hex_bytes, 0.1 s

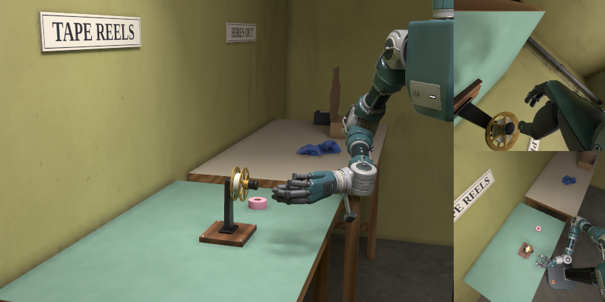R 134 392 1365, -95 1 30, -30 3 -95, 38, tips 16 20 125, 23 73 125, 6 72 125, -10 41 66, -21 39 59. Base. Camera 541, 0 21 98, 100 0 0

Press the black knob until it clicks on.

7F580B78F8008008009BF8008008008008008008008008008008008008008008007FC802800
